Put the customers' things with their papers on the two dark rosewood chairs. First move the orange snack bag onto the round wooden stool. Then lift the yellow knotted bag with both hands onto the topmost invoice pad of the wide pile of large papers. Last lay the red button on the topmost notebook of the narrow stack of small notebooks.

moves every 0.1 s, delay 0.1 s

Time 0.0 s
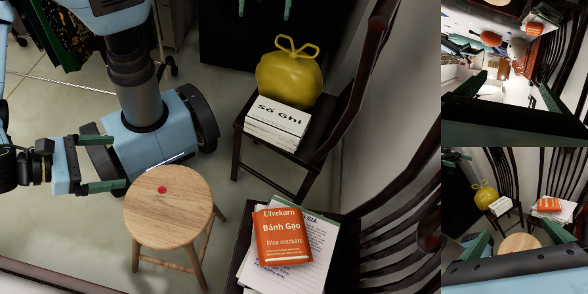C557 R448650339585541534538498408110e357655373 L532628437486525404599500486110e498651540

hold
R500502500 L500502500
R500508500e500508500 L500508500e500508500
R500517500e500517500 L500516500e500517500
R500524500e500522501 L500523500e499522500
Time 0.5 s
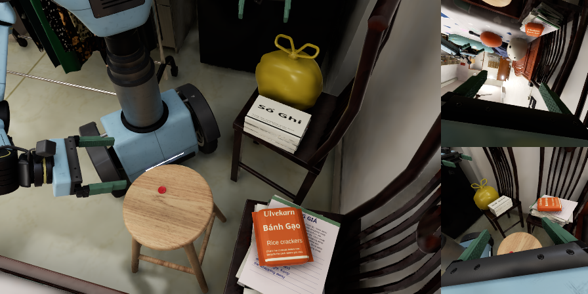C557 R447652339585541534538498408110e357656373 L532631437486525404599500486110e498652540

R500525500e500522501 L500526500e497522500
R500524500e500522501 L500525500e498522500
R500523500e500522500 L500522500e500522500
R500521500e500521500 L500521500e501521500
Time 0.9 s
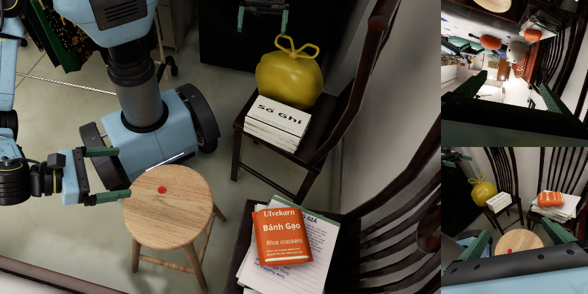C557 R448663339585541534538498408110e357665374 L532642437486525404599500486110e497662540

R500520500e500521500 L500521500e501521500
R500520500e500521500 L500521500e501521500
R500518500e500520499 L500518500e503521500
R500511500e500516498 L500510500e505516500
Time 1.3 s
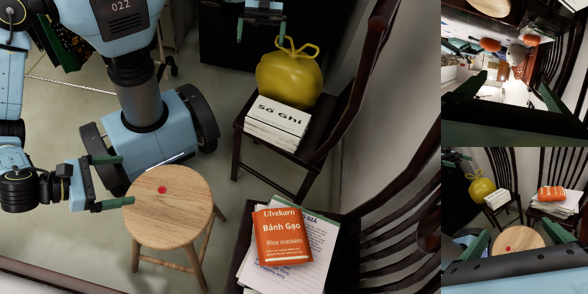C557 R448672339585541534538498408110e357675374 L532651437486525404599500486110e497671540

L500503500
hold
hold
hold
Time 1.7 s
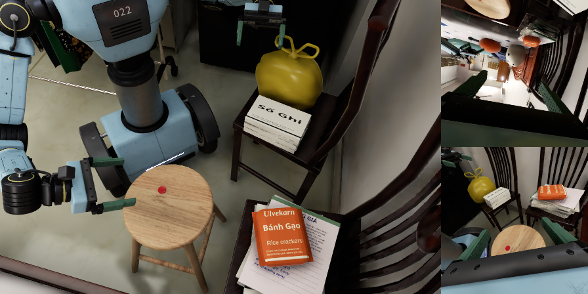C557 R447673339585541534538498408110e357679373 L532652437486525404599500486110e499675540

hold
L505498495501502497500
L512495490501505494500
L519492483502508491500
L522491479502510488500
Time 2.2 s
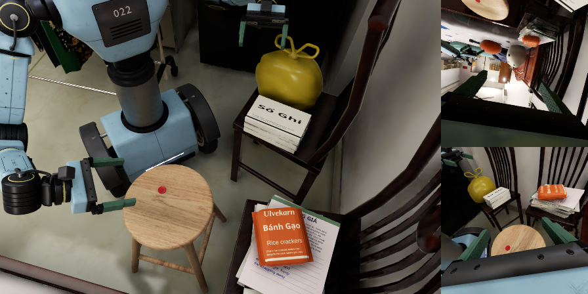C557 R448674339585541534538498408110e357679373 L535651435484526405598496483110e504674539

L522492478503511486500
L519494480503511485500
L515496481503511485500
L513497481503511485500
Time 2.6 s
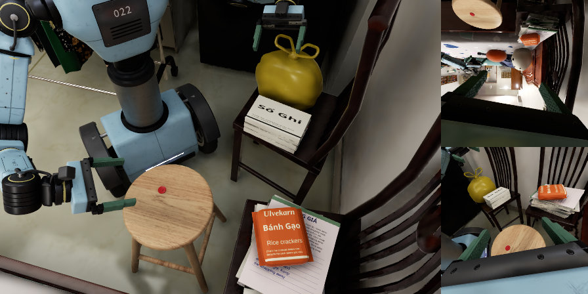C557 R448674339585541534538498408110e357679373 L544648426475534409592478467110e525666532

L510499482503511485500
L508501483504511485500
L505503484504510486500
L503504483504510486500
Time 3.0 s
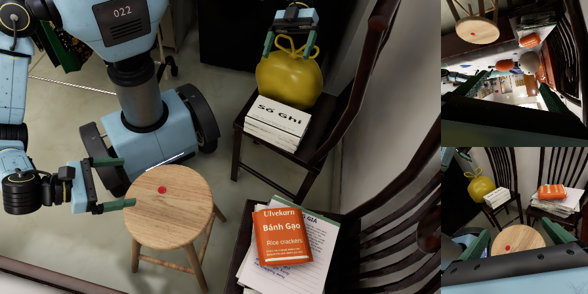C557 R448674339585541534538498408110e357679373 L548647418469545416577461450110e539655526

L501505483504511485500
L500505483504511485500
L499505485503509488500
L498504488503507490500
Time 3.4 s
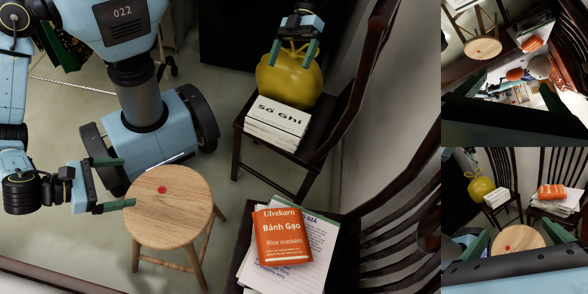C557 R448674339585541534538498408110e357679373 L549649410467557424558449436110e549641521

L498504489503506491500e510473492
L499504489502505492500e508488487
L499504489502505492500
L498504488503506492500
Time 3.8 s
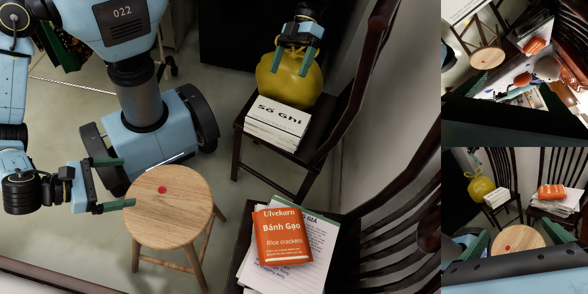C557 R447674339585541534538498408110e357679373 L548651405469564430544445429110e553630516

L497504486503507491500
L497506482504508489500
L496507477505509486500
L495506473505510485500
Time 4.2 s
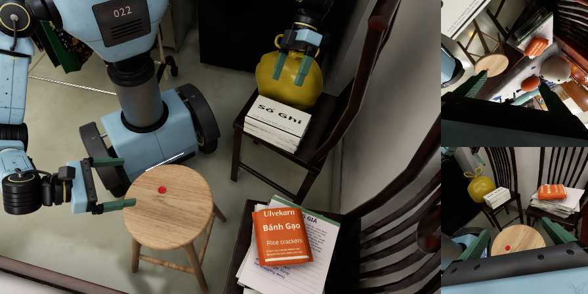C557 R448674339585541534538498408110e357679373 L547653399471572437528443423110e556639504

L494506471505511485500
L494507469505510485500
L494507466505510485500
L493507463505510485500
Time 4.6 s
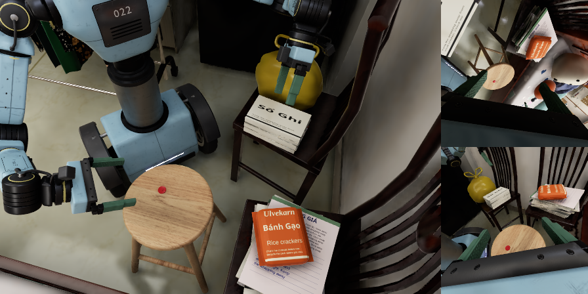C557 R448674339585541534538498408110e357679373 L544656387479582447503446416110e557645483

L493507462505510485500
L494508460505510486500
L495510458505511486500
L494512457505511485500
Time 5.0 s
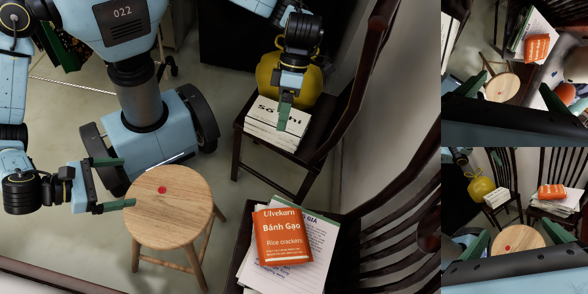C557 R448674339585541534538498408110e357679373 L541659370490589456478455413110e553644461

L493513457505510485500
L494516457504510485500
L494520458503511485500
L493524461502511485500
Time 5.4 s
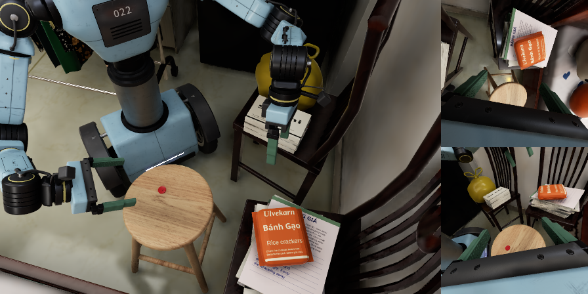C557 R448674339585541534538498408110e357679373 L538665352504593464456469416110e545640441

L492528465502511484500
L492533470501510484500
L490538475500510485500
L489542483499510486500e486513492
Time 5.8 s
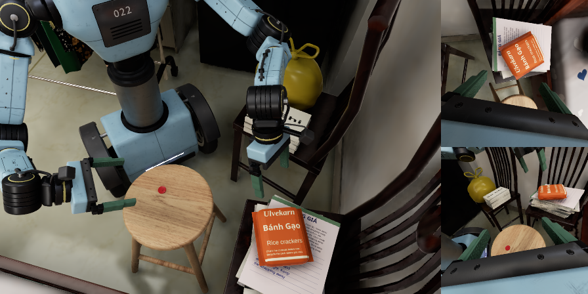C557 R448674339585541534538498408110e357679373 L536674338519592466439484422110e535640429

L490542489499509487500
L492534494499506490500
L494523496499504494500
L497511498499502497500
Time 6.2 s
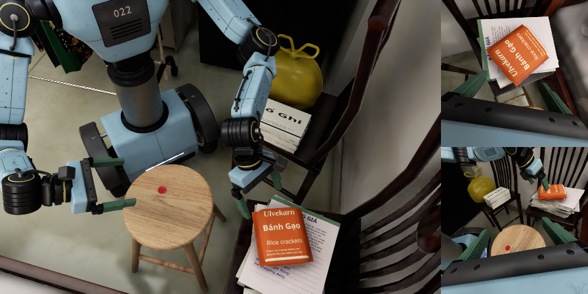C557 R448674339585541534538498408110e357679373 L531692331533586462426499432110e529646426

hold
hold
hold
L504506498
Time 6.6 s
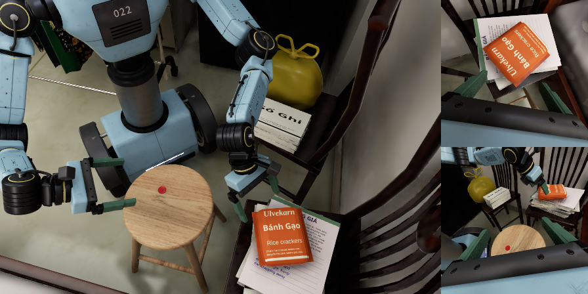C557 R447674339585541534538498408110e357679373 L530695331535585460425500434110e528647426

L507513497
L509518496500501500500
L509518494
L508518494
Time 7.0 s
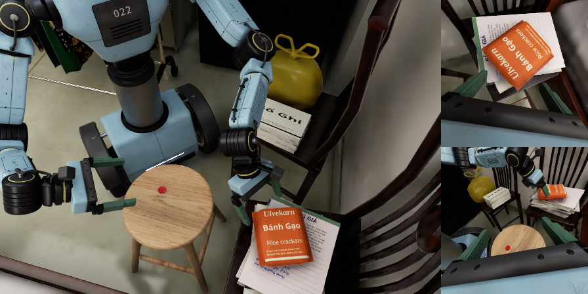C557 R448674339585541534538498408110e357679373 L533699329535585460425500434110e527649425

L506516494
L505515495
L505514494
L505514495
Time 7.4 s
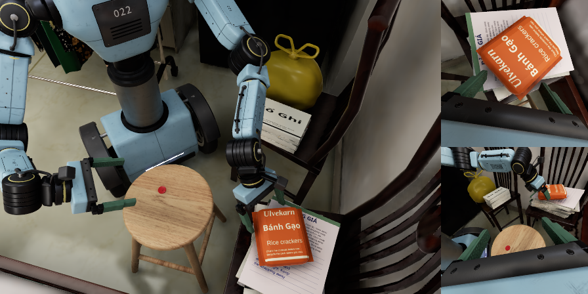C557 R448674339585541534538498408110e357679373 L536707327534585460424500435110e523650423

L504512495
L502507497
hold
hold
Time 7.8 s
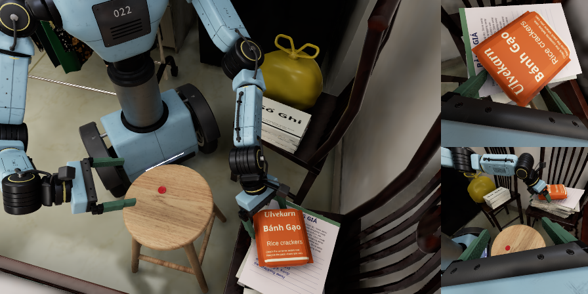C557 R448674339585541534538498408110e357679373 L538711325535585460424500434110e518651421

L500500500500500500460
L500500500500500500460
L500500500500500500460
L500500500500500500490
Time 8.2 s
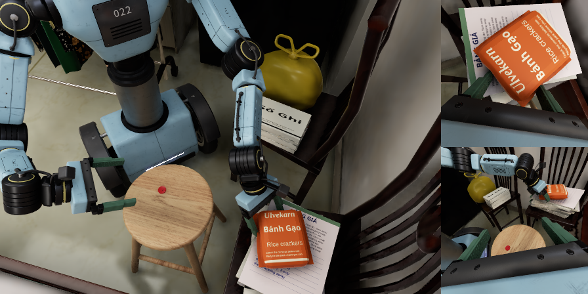C557 R447674339585541534538498408110e357679373 L538711325535585460424500434082e518651421

L501500500500500500490
L501500500500500500490
L500500500500500500490
L500501500500500500490
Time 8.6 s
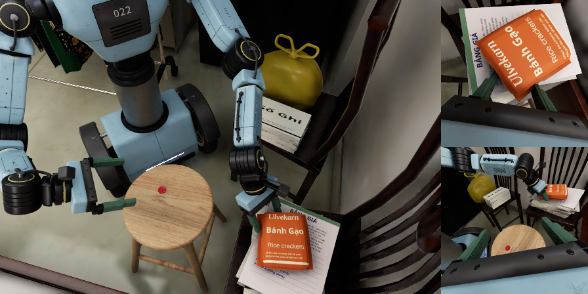C557 R447674339585541534538498408110e357679373 L538711325535585460424500434067e518651421

L500501500500500500490
L500501500500500500490
L500500500500500500490
L500501501500500500490
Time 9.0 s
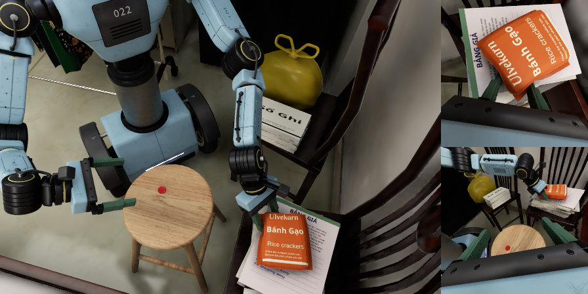C557 R447674339585541534538498408110e357679373 L538711325535585460424500434047e518651421

L500501501500500500490
L500501500500500500490
L500501500500500500490
L500501500501500500490
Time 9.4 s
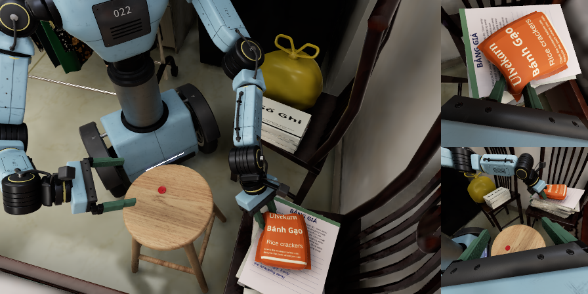C557 R447674339585541534538498408110e357679373 L538711325535585460424500434032e519651421

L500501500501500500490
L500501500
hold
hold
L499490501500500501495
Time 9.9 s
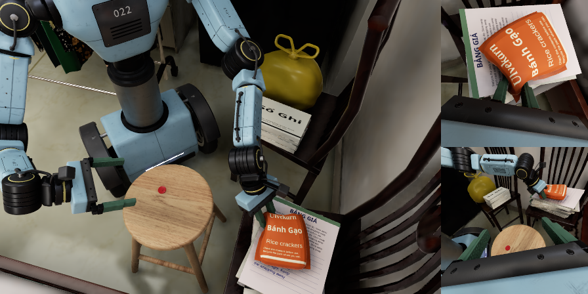C557 R447674339585541534538498408110e357679373 L538711325535585460425500434026e518651421

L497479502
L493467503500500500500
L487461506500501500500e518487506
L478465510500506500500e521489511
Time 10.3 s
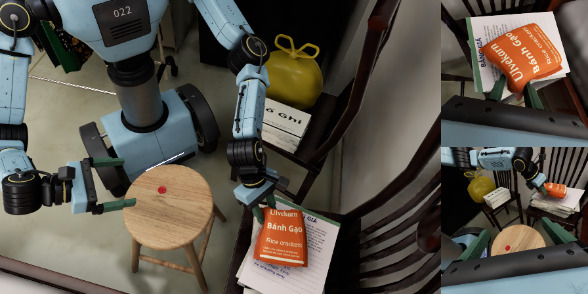C557 R447674339585541534538498408110e357679373 L535701326535585460424500434040e522649422

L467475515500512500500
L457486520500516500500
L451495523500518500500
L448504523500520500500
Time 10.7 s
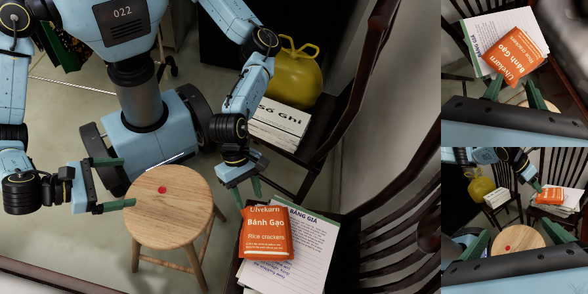C557 R447674339585541534538498408110e357679373 L523692332528585455416500446048e531647428

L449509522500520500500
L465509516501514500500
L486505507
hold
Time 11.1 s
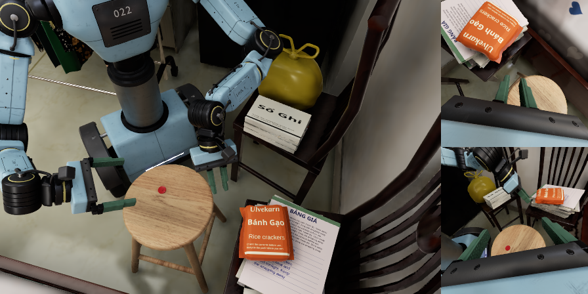C557 R448674339585541534538498408110e357679373 L503694341516585449404501471021e533652433

hold
hold
L505500498500497500529
L510501496500494500540
L516502493500491500540
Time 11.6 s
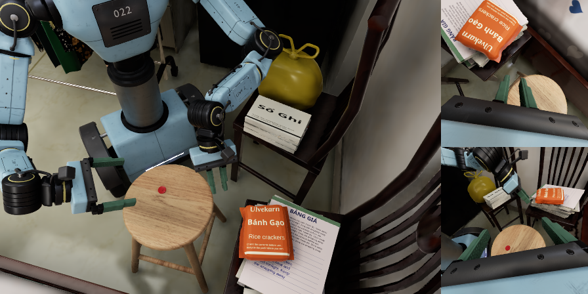C557 R448674339585541534538498408110e357679373 L504695341517585450405500469022e533652433

L520503490500488500540
L524503488500485500540
L525502488500484500540
L524502489500485500530
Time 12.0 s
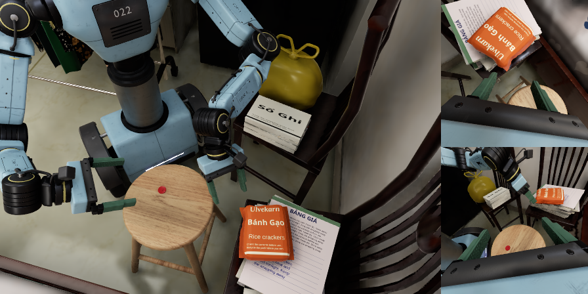C557 R448674339585541534538498408110e357679373 L512696337525585454412500453080e530652430

L520502491500487500500
L515502493500490500500
L510501495499494500500
L506501498
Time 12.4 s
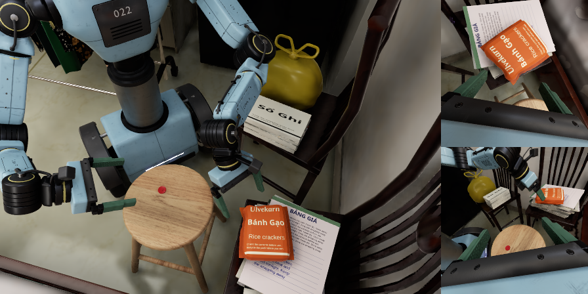C557 R448674339585541534538498408110e357679373 L520696333533585459422500437110e527651426

L502501500500499500500
L500500500
hold
hold
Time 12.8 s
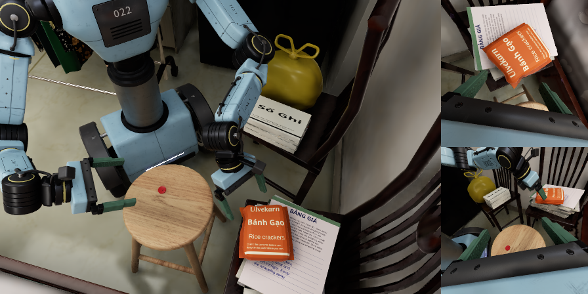C557 R447674339585541534538498408110e357679373 L522697332534585460424500435110e526651426

hold
L504508497500497500500
L508516495500495500500
L508520494500496500500
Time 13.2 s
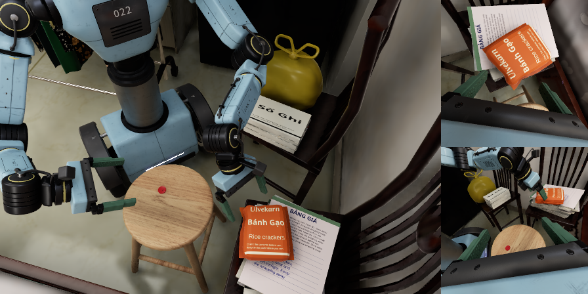C557 R447674339585541534538498408110e357679373 L523699332535585461426500433110e525651426

L508519494500498500500
L507518493500499500500
L507517493
L505516494
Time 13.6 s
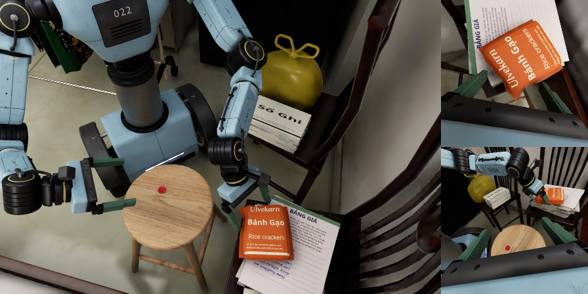C557 R448674339585541534538498408110e357679373 L526707329536585462428500431110e521653423

L505514495
L503509497
hold
hold
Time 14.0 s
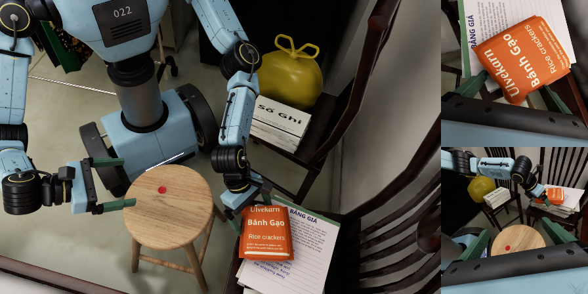C557 R447674339585541534538498408110e357679373 L528712327536585462428500431110e517654422

L500500500500500500490
L500500500500500500490
L500500500500500500490
L500500500500500500490
L500500500500500500490
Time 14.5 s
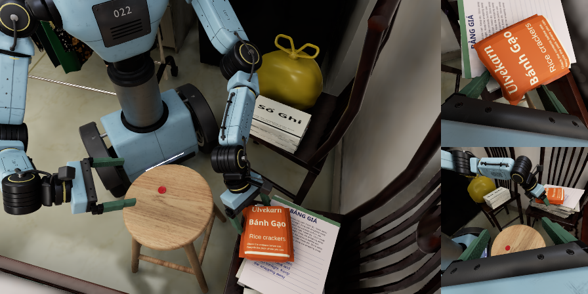C557 R447674339585541534538498408110e357679373 L528711327536585462428500431099e517654422

L500500500500500500490
L500500500500500500490
L500500500500500500490
L500500500500500500490
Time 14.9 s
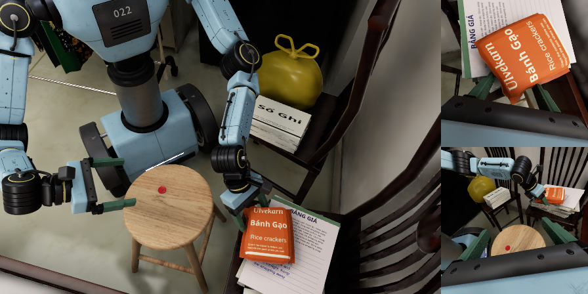C557 R448674339585541534538498408110e357679373 L528711327536585462428500431079e517654422

L500500500500500500490
L500500500500500500490
L500500500500500500490
L500500500500500500490
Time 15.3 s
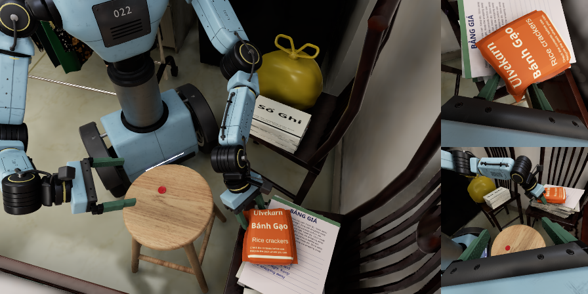C557 R448674339585541534538498408110e357679373 L528711327536585462428500431059e518654422

L501501500500500500490
L501501500500500500490
L500501500500500500490
L500501500500500500490
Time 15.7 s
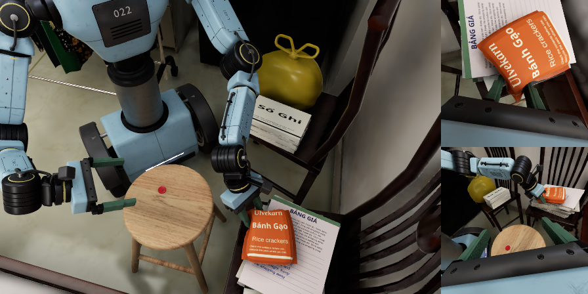C557 R447674339585541534538498408110e357679373 L528711327537585462428500431041e518654422

L500501500500500500490
L500501500500500500490
hold
hold
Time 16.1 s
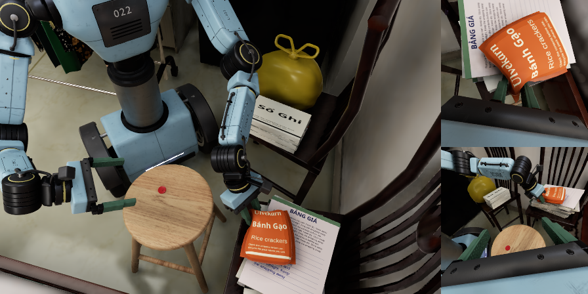C557 R447674339585541534538498408110e357679373 L528711327537585461428500431026e518654422

L500501500500500500495
hold
hold
L500492500
L500484500e507491499
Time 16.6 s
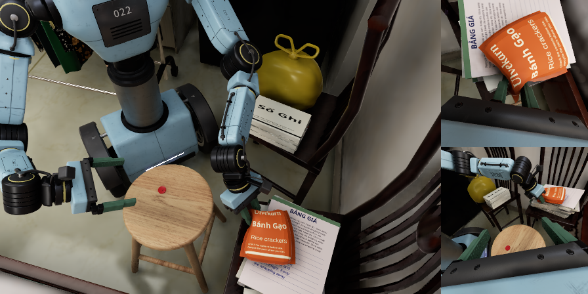C557 R447674339585541534538498408110e357679373 L528711327537585461428500431025e518654422

L501480499
L500482500
L499489500
hold
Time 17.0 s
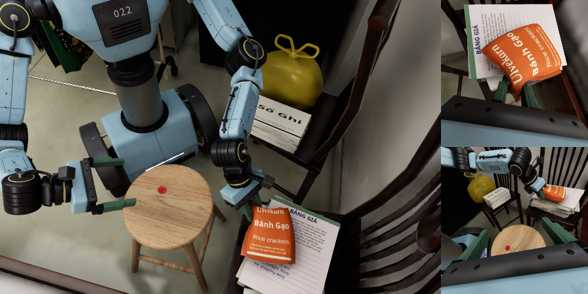C557 R448674339585541534538498408110e357679373 L528704327537585462428500431025e520651422

hold
hold
L500507500
L500515500
L500518500
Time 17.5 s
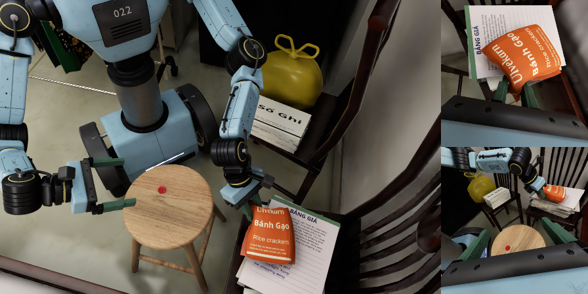C557 R448674339585541534538498408110e357679373 L528704327537585462428500431025e520651422

L500516499500500500540
L500510500500500500540
L500504500500500500540
L500500500500500500540
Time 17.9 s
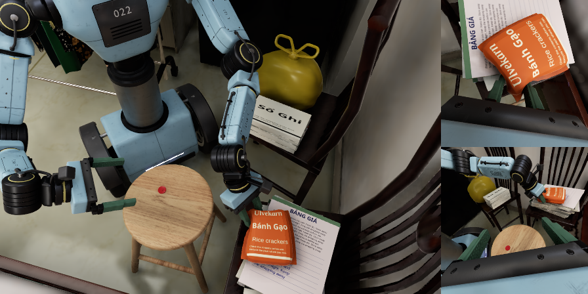C557 R448674339585541534538498408110e357679373 L528711327537585462428500431046e518653422

L500500500500500500540
L500500500500500500535
hold
hold
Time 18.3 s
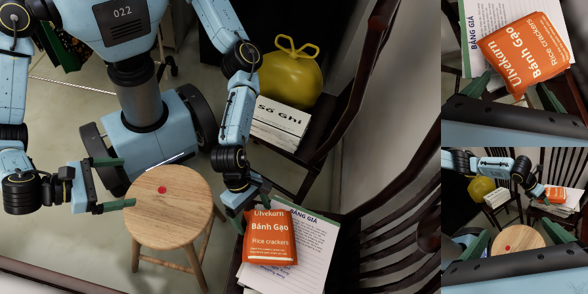C557 R448674339585541534538498408110e357679373 L528711327537585461428500431096e518653422

hold
L500499500498500498500
L501499500495500495500
L501499501492501493500
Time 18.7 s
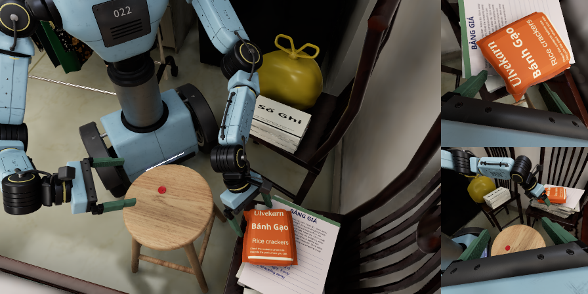C557 R448674339585541534538498408110e357679373 L528711327538584461428500431110e518654422

L501498500490501490500
L501497500488501489500
L501497500488501488500e507508510
L502497500487501488500
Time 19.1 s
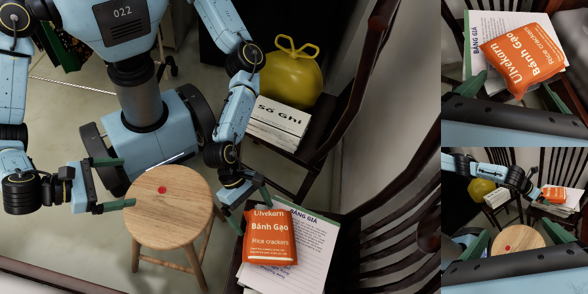C557 R447674339585541534538498408110e357679373 L529710327548572449427500432110e521658426

L501497499487502488500
L501498500487502488500
L502498500487501488500
L501499500486501488500
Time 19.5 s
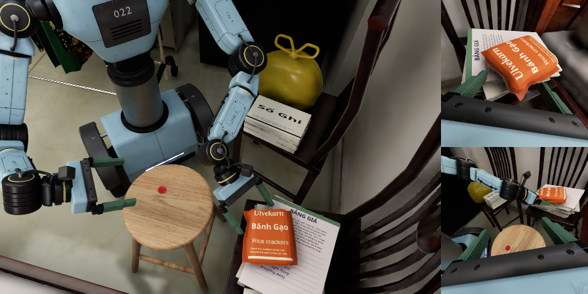C557 R448674339585541534538498408110e357679373 L529709327557551436425500434110e523662430

L501499499486501488500e494508503
L501499500487501488500
L501498500487501489500
L501500500488501490500
